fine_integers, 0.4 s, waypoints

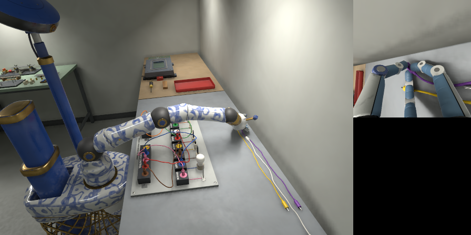R 837 208 17, 54 54 -65, -45 -46 -76, 12, tips 0 -19 146, 8 0 142, -14 -1 146. Base. Camera 413 -753 702, 4 85 -52, 99 -9 -7
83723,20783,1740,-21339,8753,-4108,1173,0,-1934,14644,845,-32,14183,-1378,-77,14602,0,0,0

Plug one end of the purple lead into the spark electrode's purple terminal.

79923,20793,1617,-21371,8761,-4084,0,0,-1926,14644,-856,-325,13184,625,-277,13537,-6,2,1
